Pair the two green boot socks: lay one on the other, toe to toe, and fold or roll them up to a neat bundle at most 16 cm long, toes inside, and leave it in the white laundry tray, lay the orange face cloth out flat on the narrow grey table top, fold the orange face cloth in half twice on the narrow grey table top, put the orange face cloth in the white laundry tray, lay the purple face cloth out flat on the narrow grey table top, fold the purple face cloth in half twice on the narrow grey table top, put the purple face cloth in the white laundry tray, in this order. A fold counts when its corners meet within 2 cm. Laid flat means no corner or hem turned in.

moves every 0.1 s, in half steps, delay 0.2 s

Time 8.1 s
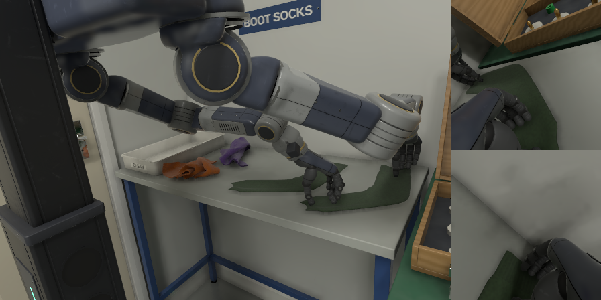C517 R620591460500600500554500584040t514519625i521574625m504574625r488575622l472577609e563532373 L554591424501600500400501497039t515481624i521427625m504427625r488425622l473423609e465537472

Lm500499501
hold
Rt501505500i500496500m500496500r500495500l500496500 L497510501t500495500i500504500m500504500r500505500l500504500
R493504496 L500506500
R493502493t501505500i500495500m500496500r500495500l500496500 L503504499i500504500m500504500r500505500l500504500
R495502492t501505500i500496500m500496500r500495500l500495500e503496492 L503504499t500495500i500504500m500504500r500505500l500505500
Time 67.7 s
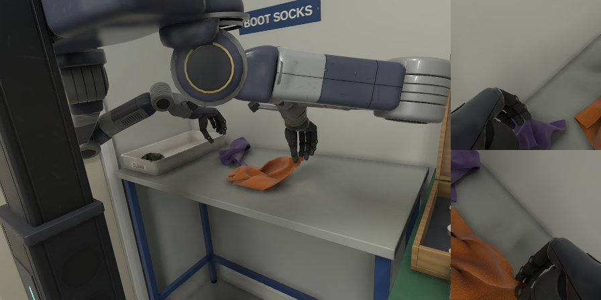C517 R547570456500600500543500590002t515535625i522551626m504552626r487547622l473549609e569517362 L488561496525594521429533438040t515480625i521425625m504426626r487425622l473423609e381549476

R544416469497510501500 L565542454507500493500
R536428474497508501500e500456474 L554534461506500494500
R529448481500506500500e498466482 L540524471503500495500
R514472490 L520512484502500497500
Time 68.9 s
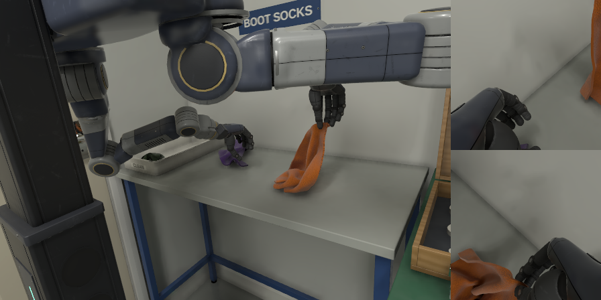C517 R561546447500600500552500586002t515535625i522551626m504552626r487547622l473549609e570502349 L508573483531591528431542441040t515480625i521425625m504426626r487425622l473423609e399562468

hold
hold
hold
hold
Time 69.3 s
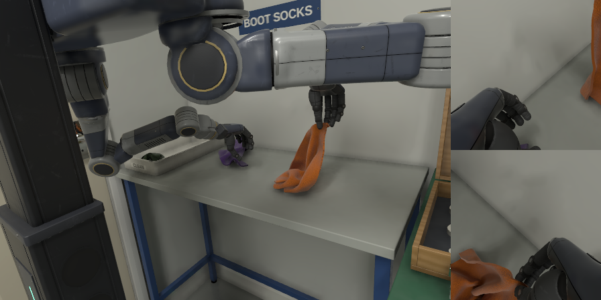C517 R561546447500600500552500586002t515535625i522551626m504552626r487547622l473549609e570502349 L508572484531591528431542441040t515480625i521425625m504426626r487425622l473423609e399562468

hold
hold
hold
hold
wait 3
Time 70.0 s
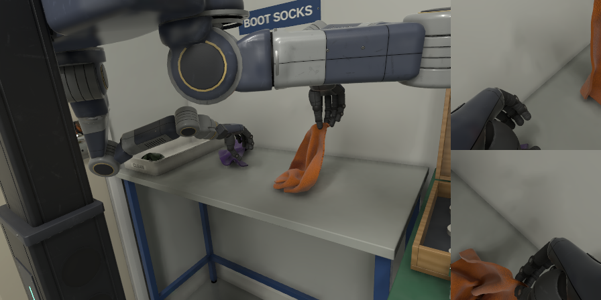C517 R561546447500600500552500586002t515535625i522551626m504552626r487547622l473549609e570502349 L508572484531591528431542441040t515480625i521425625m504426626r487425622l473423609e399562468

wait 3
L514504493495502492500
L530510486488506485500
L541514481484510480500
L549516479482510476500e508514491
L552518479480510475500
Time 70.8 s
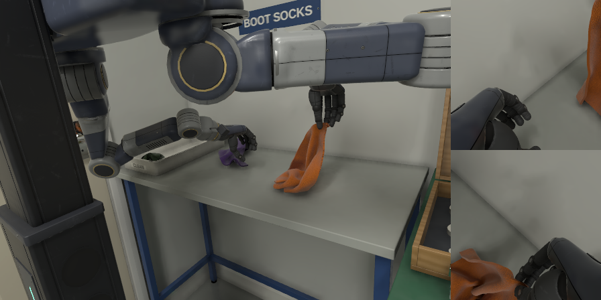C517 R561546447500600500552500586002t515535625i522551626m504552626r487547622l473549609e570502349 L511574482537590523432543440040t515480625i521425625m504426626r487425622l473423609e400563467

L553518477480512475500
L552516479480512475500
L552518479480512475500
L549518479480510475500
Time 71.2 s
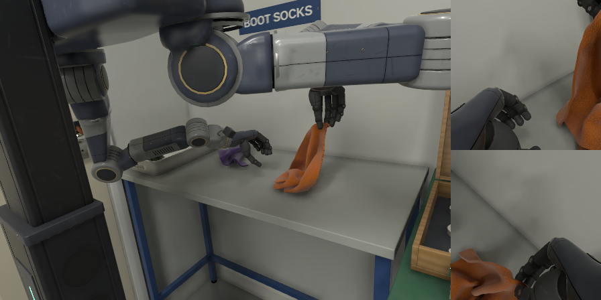C517 R561546447500600500552500586002t515535625i522551626m504552626r487547622l473549609e570503349 L524578477554584507435546439040t515480625i521425625m504426626r487425622l473423609e403566464

L548518481482508476500
L543522490488506482500
L536524500494504491500
L531520508
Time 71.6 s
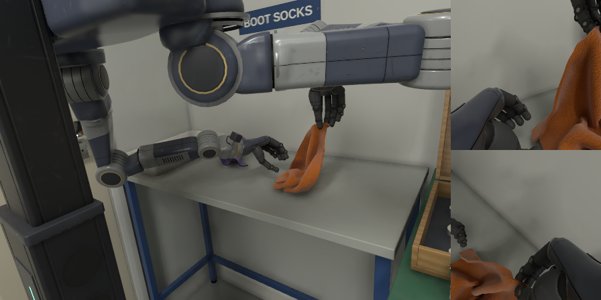C517 R561546447500600500552500586002t515535625i522551626m504552626r487547622l473549609e570503349 L536581472568573490439548437040t515480625i521425625m504426626r487425622l473423609e407569460

L527516513
R496498499 L526510515
L523504513
L512500508
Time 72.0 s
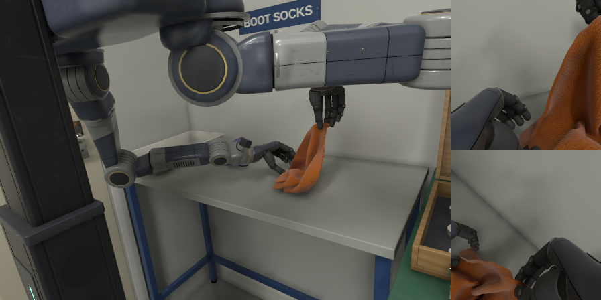C517 R561546447500600500552500586002t515535625i522551626m504552626r487547622l473549609e570503349 L544586473570570487439549437040t515480625i521425625m504426626r487425622l473423609e414569460

hold
hold
hold
hold
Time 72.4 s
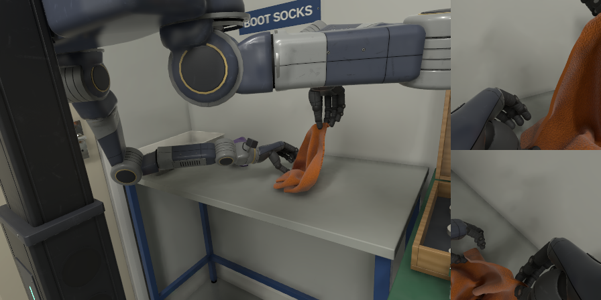C517 R561546447500600500552500586002t515535625i522551626m504552626r487547622l473549609e570503349 L548587475570570487439549437040t515480625i521425625m504426626r487425622l473423609e417568462

hold
L496500499
hold
hold
Lt500501500
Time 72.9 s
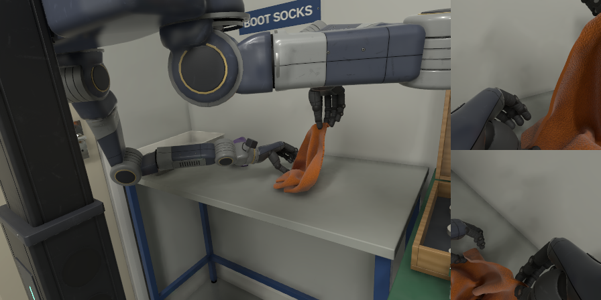C517 R561546447500600500552500586002t515535625i522551626m504552626r487547622l473549609e570503349 L547587475570570487440549437040t515480625i521425625m504426626r487425622l473423609e417568461

hold
hold
hold
hold
hold
hold
hold
hold
hold
hold
hold
Lt499501500
hold
hold
L497500501
hold
hold
Lt500501499
hold
hold
hold
Lt499501501
hold
hold
hold
hold
hold
hold
Lt500501500
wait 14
Lt499500500
hold
hold
hold
hold
hold
hold
Lt500500501
hold
Lt500501500
hold
hold
hold
Lt500495500i500505500m500506500r500505500l500505500
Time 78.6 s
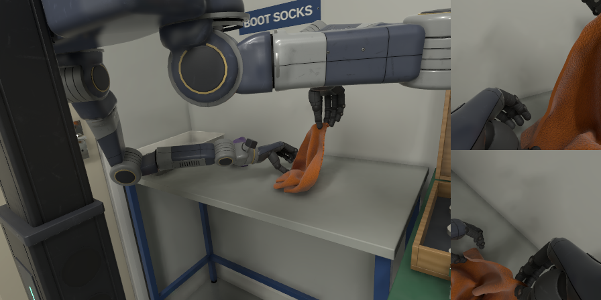C517 R560546447500600500552500586002t515535625i522551626m504552626r487547622l473549609e570503349 L547587475570570487440549437040t515481625i521425625m504426626r487425622l473423609e417568462

hold
Lt500495500i500505500m500506500r500505500l500505500
L498498499t500495500i500505500m500506500r500506500l500505500
Lt500496500i500505500m500506500r500505500l500505500
Lt500495500i500505500m500506500r500506500l500505500
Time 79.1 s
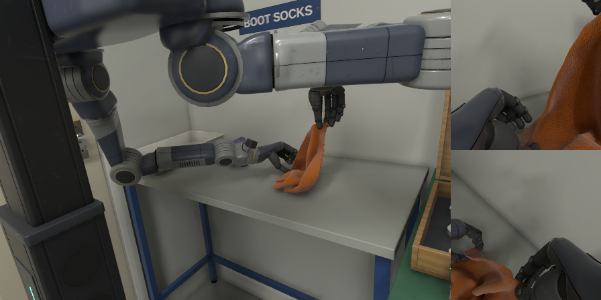C517 R560546447500600500552500586002t515535625i522551626m504552626r487547622l473549609e570503349 L547587475570570487440549437029t515475625i521431625m504432626r487431622l472429609e417568461

Lt500495500i500505500m500506500r500506500l500505500
Lt500495500i500505500m500506500r500506500l500505500
Lt500495500i500505500m500506500r500506500l500505500
Lt500495500i500505500m500506500r500506500l500505500
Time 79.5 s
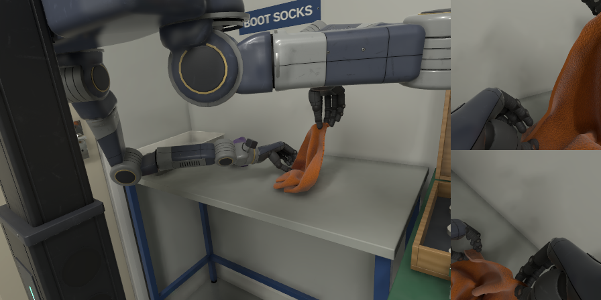C517 R560546447500600500552500586002t515535625i522551626m504552626r487547622l473549609e570503349 L547587475570570487440549437015t515469625i521438625m504440626r487438622l472436609e417568461

Lt499495500i500505500m500506500r500506500l500505500
Lt499495500i500505500m500506499r500506500l500505500
Lt500495500i500506500m500506499r500506500l500505500
Lt500494500i500506500r500506500l500505500
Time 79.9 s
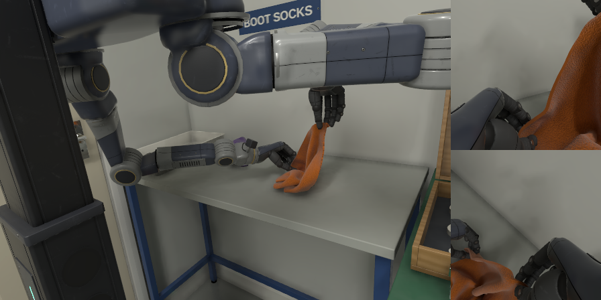C517 R560546447500600500552500586002t515535625i522551626m504552626r487547622l473549609e570503349 L547587475570570487440549437003t515464625i521444626m504448626r487446622l472442609e417568461

Lt500492499i500507499l501505500
Lt500493498i500504499l501505500
Lt501486495i499508497m501506497
Lt502479492i499510496m501508496
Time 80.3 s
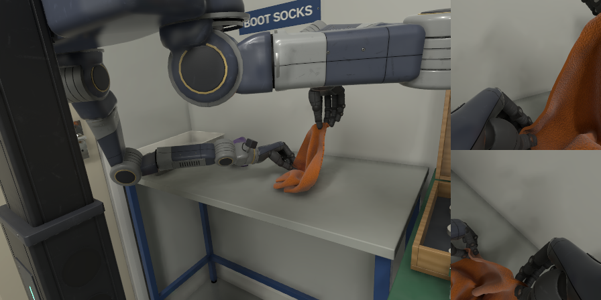C517 R560546447500600500552500586002t515535625i522551626m504552626r487547622l473549609e570503349 L547587475570570487440549437000t515463626i521447626m503449627r487452622l472448609e417568461

Lt502475491i499511495m501508496
Lm501508496
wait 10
R500500500 L497494501
R504508501 L496480502502494508500
R509516501 L494466506504488519500e517476540
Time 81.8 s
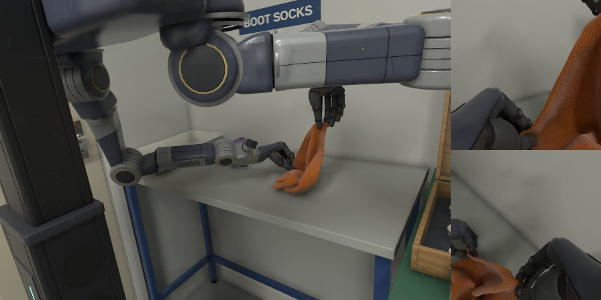C517 R561546447500600500552500586002t515535625i522551626m504552626r487547622l473549609e570503349 L547587475570570487440549437000t515464626i521450625m504450626r487453622l473451609e417568461

R515520503 L494454506505486525500
R518524505 L495446508505484529500
R519526503 L495442508505482532500
R519524503 L494444506506484530500
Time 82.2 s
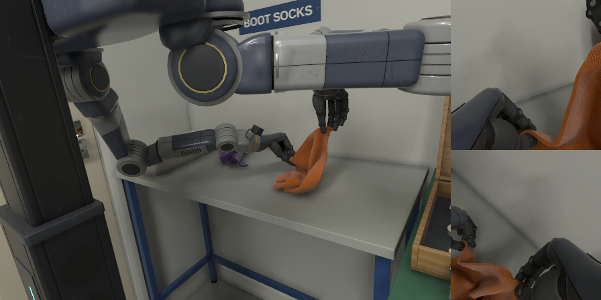C517 R564550448500600500552500586002t515535625i522551626m504552626r487547622l473549609e570505349 L546579477560580495439541433000t515464626i521450625m504450626r487453622l473451609e420564468

R515520503 L494454506505486525500
R509516501e501504503 L495466504504488519500e545464527
L496482502502494511500
R500500500
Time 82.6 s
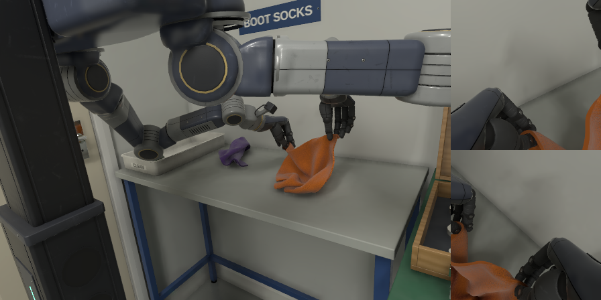C517 R568556449500600500551500586002t515535625i522551626m504552626r487547622l473549609e570508348 L545569479542591504439531427000t514464626i521450625m504450627r487453622l473451609e432555477

hold
hold
R496498499
hold
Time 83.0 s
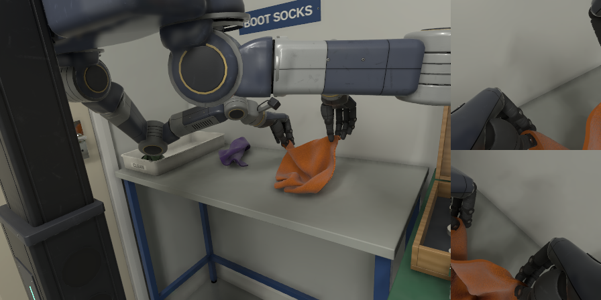C517 R569556449500600500552500586002t515535625i522551626m504552626r487547622l473549609e570508348 L545568479539592505440530426000t514464626i521450625m504450627r487453622l473451609e436552479

R496498499
R494498501
L496498499
hold
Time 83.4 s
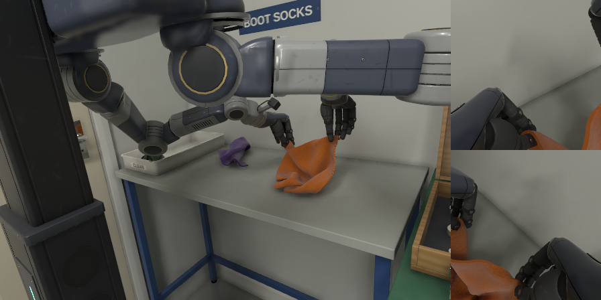C517 R568556449500600500552500586002t515535625i522551626m504552626r487547622l473549609e570508348 L545568479539592505440530426000t514464626i521450625m504450627r487453622l473451609e436552479

hold
hold
hold
hold
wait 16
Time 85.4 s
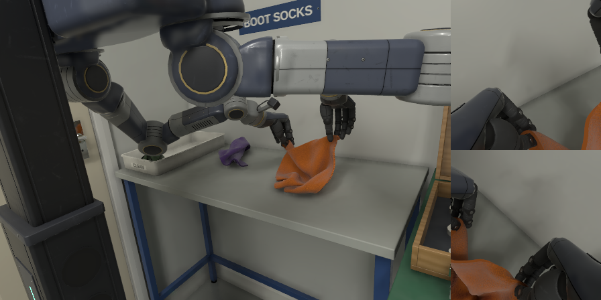C517 R568556449500600500552500586002t515535625i522551626m504552626r487547622l473549609e570508349 L544568479539592505440530426000t514464626i521450625m504450627r487453622l473451609e436553479

hold
hold
hold
hold
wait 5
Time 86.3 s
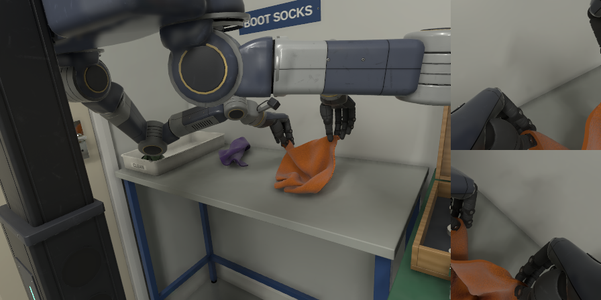C517 R568556449500600500552500586002t515535625i522551626m504552626r487547622l473549609e570508349 L544568479539592505440530426000t514464626i521450625m504450627r487453622l473451609e436553479

hold
hold
hold
hold
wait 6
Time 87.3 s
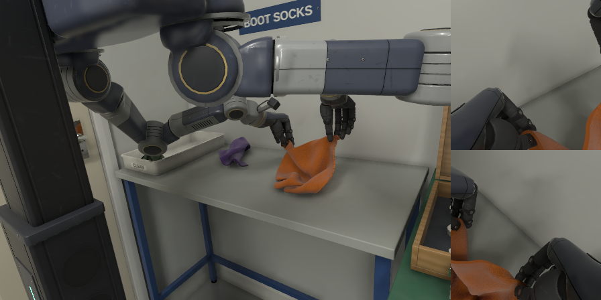C517 R568556449500600500552500586002t515535625i522551626m504552626r487547622l473549609e570508349 L544568479539592505440530426000t514464626i521450625m504450627r487453622l473451609e436553479

hold
hold
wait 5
R510502518 L503484521499502509500
R525504538 L509468544498504518500
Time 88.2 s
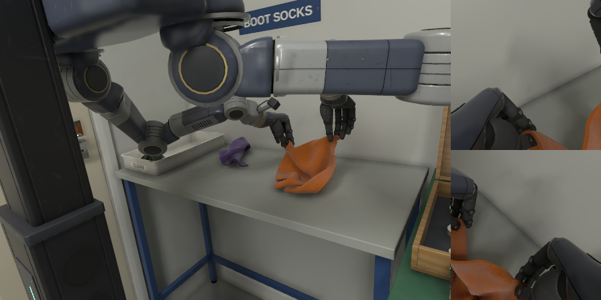C517 R568556449500600500552500586002t515535625i522551626m504552626r487547622l473549609e570508349 L544568479539592505440530426000t514464626i521450625m504450627r487453622l473451609e436553479

R538496556 L516452560498506525500
R544480564e506488564 L517438569499506528500
R544458564e505470565 L516424570498506525500
R540438559 L513418564497504519500
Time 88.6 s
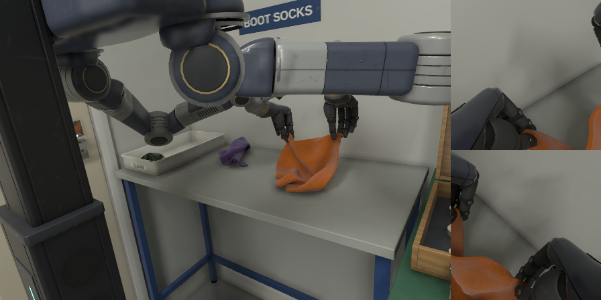C517 R573557457499600500552500586002t515535625i522551626m504552626r487547622l473549609e570509356 L546562488528596504434521428000t514464626i521450625m504450626r487453622l473451609e441544484

R536426555 L511416557497504515500
R536420552 L511416557500504514500e538418508
R536420552 L511418557501502513500e537416502
R534422551 L510422554500502512500
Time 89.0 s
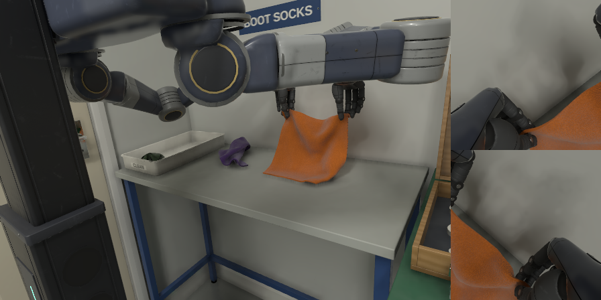C517 R583545471499600500551500586002t515535625i522551626m504552626r487547622l473549609e571502369 L550545502512599501429509430000t514464626i521450625m504450626r487453622l473451609e451526490

R528434542 L508436546498502511500
R520448532 L507450533500502507500
R509472515 L501470517
R501490503 L498488503502500501500
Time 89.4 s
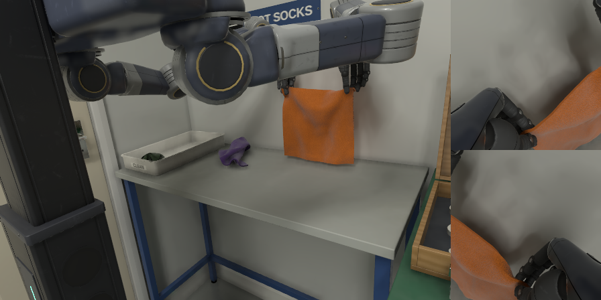C517 R591529482499600500551501586002t515535625i522551626m504552626r487547622l473549609e568494382 L552529514502600499427501431000t514464626i521450625m504450626r487453622l473451609e459508489

R497498498 L496498499
hold
hold
hold
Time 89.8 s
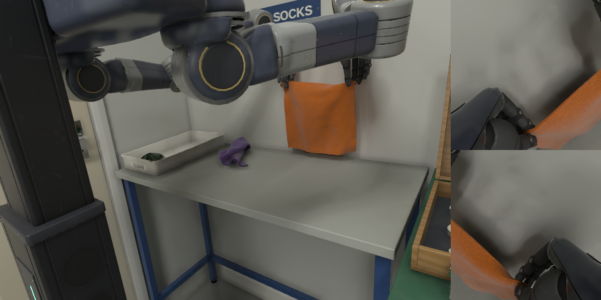C517 R593525484500600500552500586002t515535625i522551626m504552626r487547622l473549609e567492385 L553525517500600500427500432000t514464626i521450625m504450626r487453622l473451609e462504487

hold
R498500499
hold
hold
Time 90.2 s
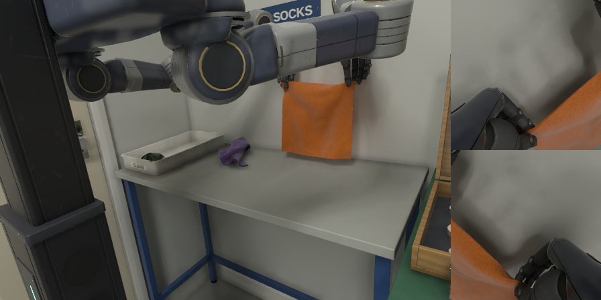C517 R593525484500600500552500586002t515535625i522551626m504552626r487547622l473549609e567492385 L553525517500600500427500432000t514464626i521450625m504450626r487453622l473451609e461505488

hold
hold
hold
hold
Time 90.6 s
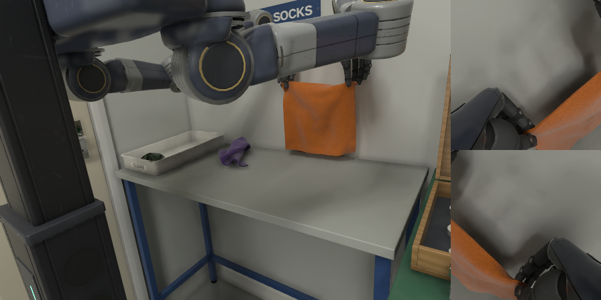C517 R593525484500600500552500586002t515535625i522551626m504552626r487547622l473549609e567492385 L553525517500600500427500432000t514464626i521450625m504450626r487453622l473451609e461505488

hold
hold
hold
hold
